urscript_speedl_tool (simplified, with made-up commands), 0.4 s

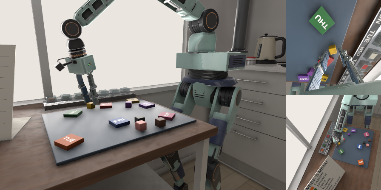R -222 184 719, 12 97 21, -87 1 49, 38. Base. Camera 235, 0 23 97, 100 0 0

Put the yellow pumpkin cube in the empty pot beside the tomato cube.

speedl(in_tool([0.000, 0.000, 0.000, -0.01, 0.00, -0.02]), a=5)
rq_move(255)
set_base([0.000, 0.000, 0.000])
